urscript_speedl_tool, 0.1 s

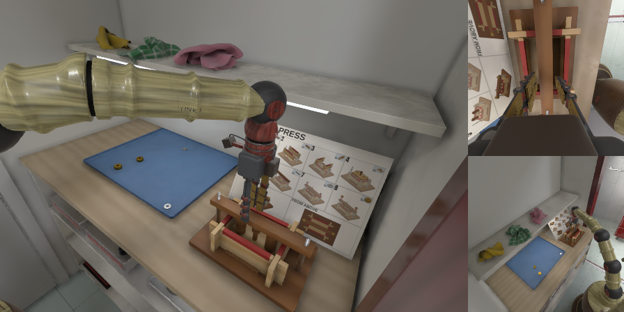R 70 410 413, 1 100 0, -55 0 -84, 43. Base. Camera 554, 3 52 85, 100 -6 0

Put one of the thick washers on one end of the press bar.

speedl(in_tool([-0.009, 0.004, -0.052, 0.00, 0.00, 0.00]), a=5)
rq_move(172)
set_base([0.000, 0.000, 0.00])
